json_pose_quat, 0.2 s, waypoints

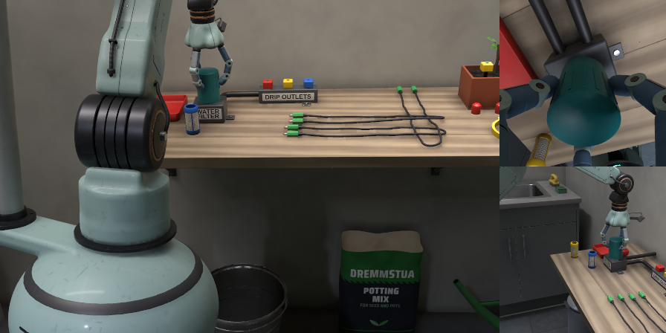R 521 167 105, 0 1 -100, -51 -86 0, 51, tips 0 -33 147, 29 18 147, -29 16 147. Camera -715 -557 582, 80 40 -45, 43 -90 -4
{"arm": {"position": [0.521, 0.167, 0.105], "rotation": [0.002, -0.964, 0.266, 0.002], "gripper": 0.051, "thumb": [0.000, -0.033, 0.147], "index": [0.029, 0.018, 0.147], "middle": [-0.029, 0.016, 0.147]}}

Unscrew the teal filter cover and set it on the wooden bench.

{"arm": {"position": [0.521, 0.166, 0.108], "rotation": [0.003, -0.999, 0.040, -0.001], "gripper": 0.036, "thumb": [0.000, -0.002, 0.133], "index": [-0.006, -0.004, 0.126], "middle": [0.007, -0.004, 0.126]}}
